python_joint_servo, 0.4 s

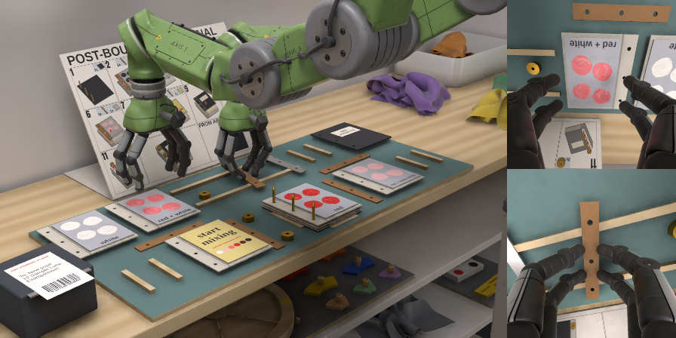R joints -20 33 12 41 147 104 91, 588 -10 31, 0 0 -100, 23 97 0, 13, tips 19 -15 146, 18 14 146, -18 14 146, -18 -14 147. L joints 1 15 37 46 41 -120 -50, 588 206 86, 0 0 -100, 0 100 0, 76, tips 18 46 147, 18 -46 147, -18 -45 147, -18 46 147. Torso joints 768. Base. Camera -495 939 626, 69 -62 -38, -67 -74 -2
right.servo_j([-0.355, 0.575, 0.218, 0.710, 2.573, 1.810, 1.590])
right.gripper.move(0.013)
right.move_thumb(0.019, -0.015, 0.146)
right.move_index(0.018, 0.014, 0.146)
right.move_middle(-0.018, 0.014, 0.146)
right.move_ring(-0.018, -0.014, 0.147)
left.servo_j([0.015, 0.256, 0.646, 0.797, 0.712, -2.091, -0.875])
left.gripper.move(0.076)
left.move_thumb(0.018, 0.046, 0.147)
left.move_index(0.018, -0.046, 0.147)
left.move_middle(-0.018, -0.045, 0.147)
left.move_ring(-0.018, 0.046, 0.147)
torso.move(0.768)
base.move(0.000, 0.000, 0.000)

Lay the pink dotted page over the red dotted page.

right.servo_j([-0.355, 0.557, 0.243, 0.727, 2.555, 1.848, 1.573])
right.gripper.move(0.000)
right.move_thumb(0.019, -0.008, 0.144)
right.move_index(0.018, 0.004, 0.143)
right.move_middle(-0.018, 0.004, 0.143)
right.move_ring(-0.018, -0.004, 0.143)
left.servo_j([0.015, 0.255, 0.647, 0.798, 0.712, -2.092, -0.874])
left.move_middle(-0.018, -0.046, 0.147)
